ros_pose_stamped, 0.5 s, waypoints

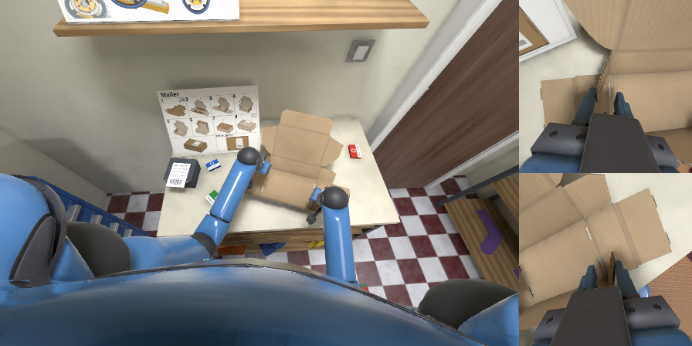R 442 -180 65, 37 -5 -93, -35 -93 -9, 36. L 558 64 63, 38 -18 -91, -37 -93 3, 36. Base. Head 8 60. Camera 104 22 825, 49 6 -87, 14 -99 1
right_pose: {position: {x: 0.4418, y: -0.1799, z: 0.0650}, orientation: {x: -0.964, y: 0.186, z: -0.189, w: 0.010}}
right_gripper: {position: 0.0363}
left_pose: {position: {x: 0.5577, y: 0.0644, z: 0.0629}, orientation: {x: 0.959, y: -0.181, z: 0.211, w: 0.055}}
left_gripper: {position: 0.0359}
base: {forward: 0.0000, left: 0.0000, turn_left: 0.000}
head: {pan: 0.138, tilt: 1.048}

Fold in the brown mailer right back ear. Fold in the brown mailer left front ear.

right_pose: {position: {x: 0.4672, y: -0.1994, z: 0.1091}, orientation: {x: -0.986, y: 0.038, z: -0.156, w: 0.056}}
right_gripper: {position: 0.0393}
left_pose: {position: {x: 0.5182, y: 0.0827, z: 0.1098}, orientation: {x: 0.975, y: -0.035, z: 0.204, w: 0.078}}
left_gripper: {position: 0.0389}
base: {forward: 0.0000, left: 0.0001, turn_left: 0.000}
head: {pan: 0.137, tilt: 1.048}
